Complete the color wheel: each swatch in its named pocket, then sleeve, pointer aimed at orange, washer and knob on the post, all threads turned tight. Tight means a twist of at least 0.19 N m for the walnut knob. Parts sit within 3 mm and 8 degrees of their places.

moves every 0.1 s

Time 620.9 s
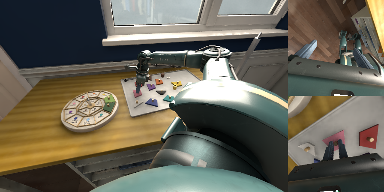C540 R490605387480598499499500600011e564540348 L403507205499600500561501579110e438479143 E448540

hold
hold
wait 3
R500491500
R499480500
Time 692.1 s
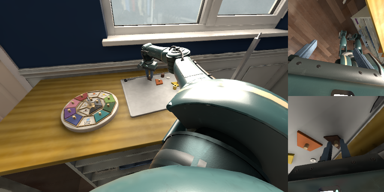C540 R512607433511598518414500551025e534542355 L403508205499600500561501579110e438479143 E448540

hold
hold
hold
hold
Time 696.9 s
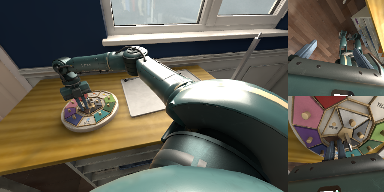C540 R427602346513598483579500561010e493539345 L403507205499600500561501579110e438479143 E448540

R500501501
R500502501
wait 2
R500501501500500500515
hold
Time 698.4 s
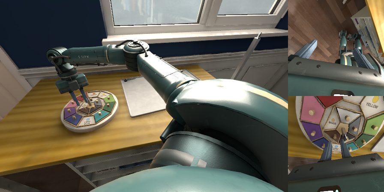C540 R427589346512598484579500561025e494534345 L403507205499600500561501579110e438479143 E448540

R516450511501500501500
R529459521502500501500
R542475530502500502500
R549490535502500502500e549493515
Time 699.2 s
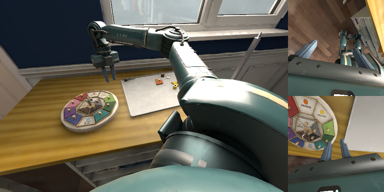C540 R459575369508599489580500561025e526527353 L403507205499600500561501579110e438479143 E448540

R551500537503500502500
R552500538
R550500537502500501500
R550500537503500501500
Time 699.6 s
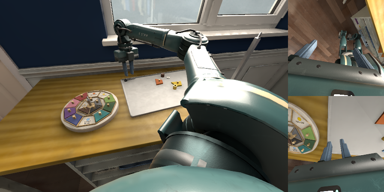C540 R483575387505600493580500561025e543529353 L403507205499600500561501579110e438479143 E448540

R551500537503500502500
R551500536503500502500
R551500537e522501493
R551500538503500501500
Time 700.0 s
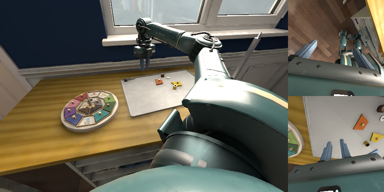C540 R502575400503600496580500561025e554532351 L403507205499600500561501579110e438479143 E448540

R550500537503500502500
R550507535
R547517533502500501500
R536529527
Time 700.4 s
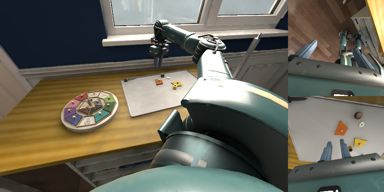C540 R525580417500600499580501560025e557533350 L403508205499600500561501579110e438480143 E448540

R521538516502500500500
R508538507
R503529503
R500516501
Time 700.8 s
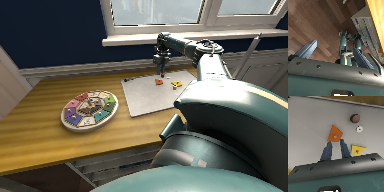C540 R529593420500600500580500561025e557537350 L403508205499600500561501579110e438480143 E448540

hold
hold
hold
hold
R499508499
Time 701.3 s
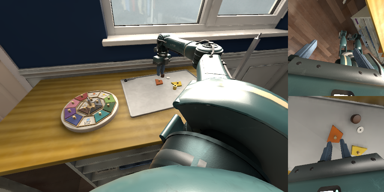C540 R528594420500600500580500561025e557537350 L403508205499600500561501579110e438479143 E448540

R499517499
R499525499
R499527499
R499522499
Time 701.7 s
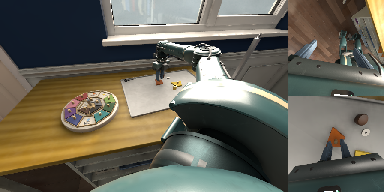C540 R528604419500600500580500561025e557540350 L403508205499600500561501579110e438479143 E448540

R500514500
R500507500
hold
R500500500
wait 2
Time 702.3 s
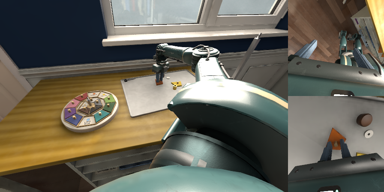C540 R528607419500600500580500561025e557541351 L403508205499600500561501579110e438479143 E448540

hold
R500500500500500500475
hold
hold
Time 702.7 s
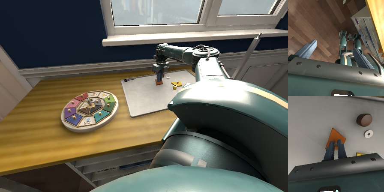C540 R528607419500600500580500561011e557541351 L403508205499600500561501579110e438479143 E448540

hold
hold
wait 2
R500490500
R498480499
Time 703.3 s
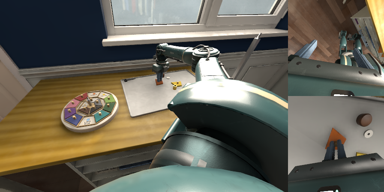C540 R528606419500600500579499561009e557540350 L403508205499600500561501579110e438480143 E448540

R489469496500502501500
R477464491500505500500
R461468484499513500500e493488501
R448479479499521500500
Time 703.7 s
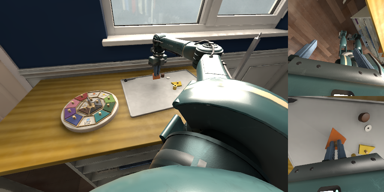C540 R519592416500600500585500553009e557536350 L403508205499600500561501579110e438479143 E448540

R441489477499526500500
R439495476500527500500
R439499475500528500500
R440500475500528500500
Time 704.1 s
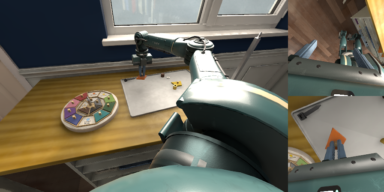C540 R494589406500600501598500519009e548534353 L403507205499600500561501579110e438479143 E448540

R440500476499528500500
R439500476499528501500
R440500476500527501500e459493502
R440500476500527500500
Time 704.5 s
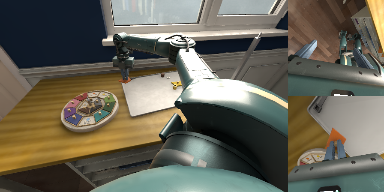C540 R469589395500600500598500479009e532532354 L403507205499600500561501579110e438479143 E448540

R440500476500528500500
R440501476500528500500
R440502476500526500500
R441503476500524500500
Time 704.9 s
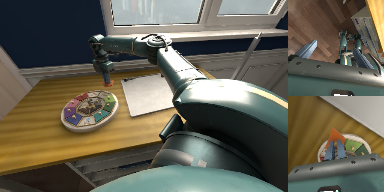C540 R444589386501600500583500444009e511532351 L403507205499600500561501579110e438479143 E448540

R446508478500516501500
R456513483500508501500
R473516490
R488515496
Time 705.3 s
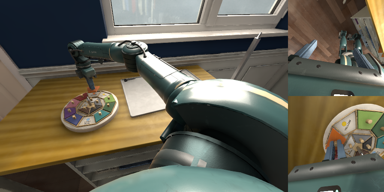C540 R427593378500600500573500431009e493535344 L403507205499600500561501579110e438479143 E448540

R498509500
hold
hold
hold
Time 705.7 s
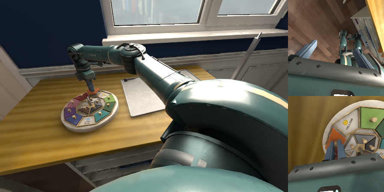C540 R425596378500600500573500432009e492536344 L403507205499600500561501579110e438479143 E448540

R500505500
R501510500
R501513500
R500512501
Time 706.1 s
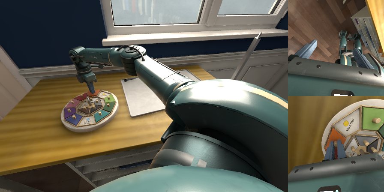C540 R425600378500600500573500432009e492538344 L403507205499600500561501579110e438479143 E448540

R500508500
hold
R500501500
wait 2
R500502500
R500503500
hold
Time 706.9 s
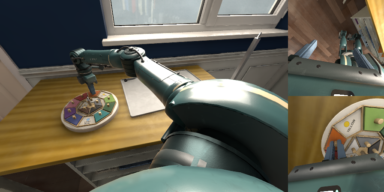C540 R425602378500600500573500432009e492539344 L403507205499600500561501579110e438479143 E448540

hold
R500500500
hold
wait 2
R500500500500500500515
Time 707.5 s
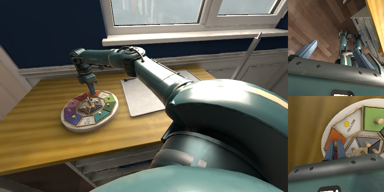C540 R425601378500600500573500432009e492539344 L403507205499600500561501579110e438479143 E448540

hold
hold
hold
hold
hold
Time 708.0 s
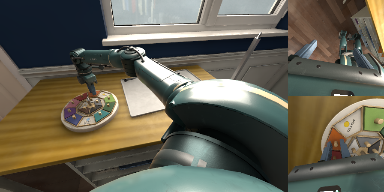C540 R425602378500600500573500432024e492539344 L403507205499600500561501579110e438479143 E448540

R500497500
R500490500
R505481501
R517471504
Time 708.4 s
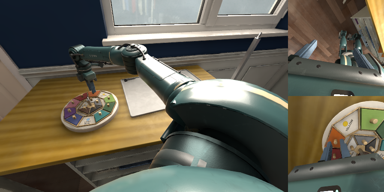C540 R427596378500600500573500432024e493537344 L403507205499600500561501579110e438479143 E448540

R533469509500498500500
R549476513500495500500
R558487515500493500500
R562494516500492499500
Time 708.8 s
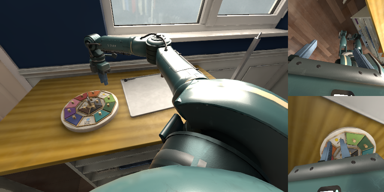C540 R447587384499600501578501437024e513531352 L403507205499600500561501579110e438479143 E448540

R562498516500492499500
R563500516499492500500
R563500516499491500500
R563500516500491500500
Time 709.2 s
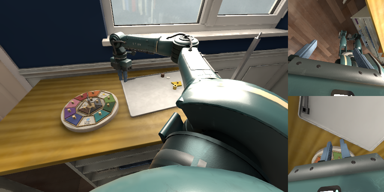C540 R470587390499600500584500446024e536532354 L403507205499600500561501579110e438479143 E448540

R562500516500491499500
R562500516500492499500
R562500516500492500500
R562500516500492500500
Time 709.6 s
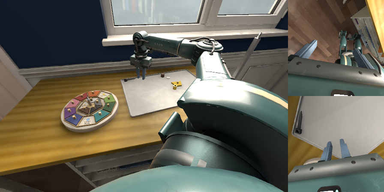C540 R499587397499600500591501458024e556535351 L403507205499600500561501579110e438479143 E448540

R562500516500492500500
R562500516500491500500
R562501516500491499500
R563501516500492499500
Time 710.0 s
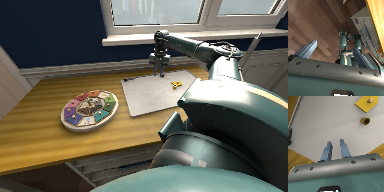C540 R526587404500600500595500470024e570538345 L403507205499600500561501579110e438479143 E448540

R562501516500492500500
R562502516500492500500
R560504516501493499500
R552507514
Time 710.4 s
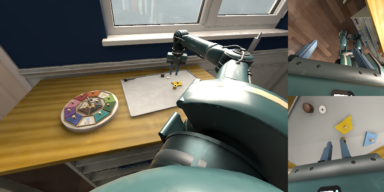C540 R551588410500600500598500479024e576539340 L403507205499600500561501579110e438479143 E448540

R542510511500498500500
R524513507500499500500
R510513503
hold
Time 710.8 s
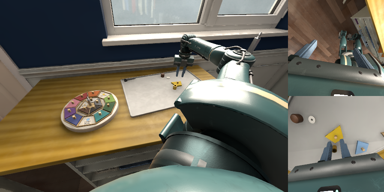C540 R560593413500600500598500481024e577540340 L403507205499600500561501579110e438479143 E448540

R500502500
R499500500
hold
hold
R499508500
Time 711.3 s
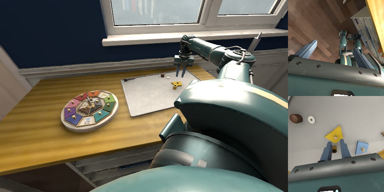C540 R560594413500600500598500480024e578540340 L403507205499600500561501579110e438479143 E448540

R499517499
R499525499
R499527500
R499522500
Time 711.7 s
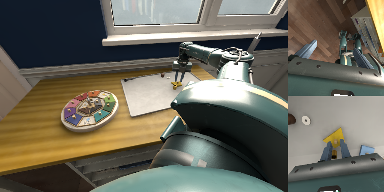C540 R560604412500600500598500480024e577540340 L403507205499600500561501579110e438479143 E448540

R500514500
R500507500
hold
hold
hold
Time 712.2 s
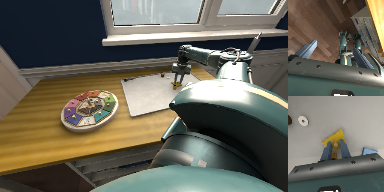C540 R559606412500600500598500480024e577540340 L403507205499600500561501579110e438479143 E448540

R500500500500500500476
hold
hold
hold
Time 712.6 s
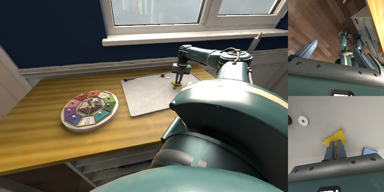C540 R559606412500600500598500480010e577540340 L403507205499600500561501579110e438479143 E448540

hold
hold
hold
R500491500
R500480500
